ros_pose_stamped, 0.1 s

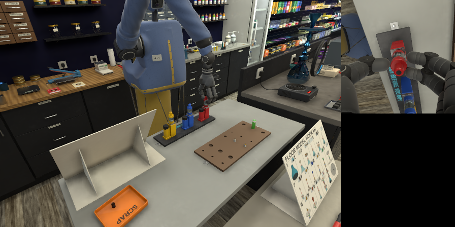R 511 110 136, 0 0 -100, 100 -5 0, 27, tips 0 -26 159, 15 24 160, -15 24 160. Base. Camera 1379 -538 640, -80 37 -48, 44 89 -5
pose: {position: {x: 0.5105, y: 0.1097, z: 0.1360}, orientation: {x: -0.725, y: -0.689, z: -0.001, w: 0.001}}
gripper: {position: 0.0271}
thumb: {thumb_x: 0.0000, thumb_y: -0.0257, thumb_z: 0.1587}
index: {index_x: 0.0152, index_y: 0.0238, index_z: 0.1601}
middle: {middle_x: -0.0152, middle_y: 0.0239, middle_z: 0.1597}
base: {forward: 0.0000, left: 0.0000, turn_left: 0.000}

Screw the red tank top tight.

pose: {position: {x: 0.5107, y: 0.1094, z: 0.1371}, orientation: {x: -0.659, y: -0.752, z: -0.001, w: 0.001}}
gripper: {position: 0.0173}
thumb: {thumb_x: 0.0000, thumb_y: -0.0207, thumb_z: 0.1587}
index: {index_x: 0.0152, index_y: 0.0188, index_z: 0.1601}
middle: {middle_x: -0.0152, middle_y: 0.0189, middle_z: 0.1597}
base: {forward: -0.0001, left: 0.0000, turn_left: 0.000}
